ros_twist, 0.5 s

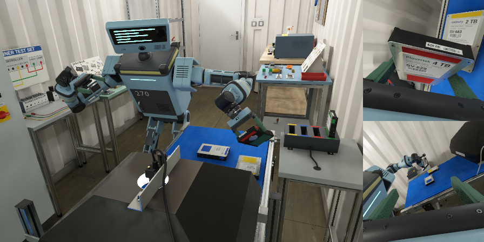R 430 -129 348, 2 99 -12, 96 -6 -28, 110. L 392 672 141, 17 69 -70, -7 -70 -71, 101. Base. Camera 1454 764 667, -85 -35 -39, -36 93 -6

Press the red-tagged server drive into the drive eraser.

right_twist: {linear: {x: 0.000, y: 0.000, z: 0.000}, angular: {x: 0.00, y: 0.00, z: 0.00}}
right_gripper: {position: 0.110}
left_twist: {linear: {x: -0.066, y: 0.083, z: 0.030}, angular: {x: -0.03, y: -0.49, z: 0.53}}
left_gripper: {position: 0.091}
cmd_vel: {linear: {x: 0.000, y: 0.000}, angular: {z: 0.000}}
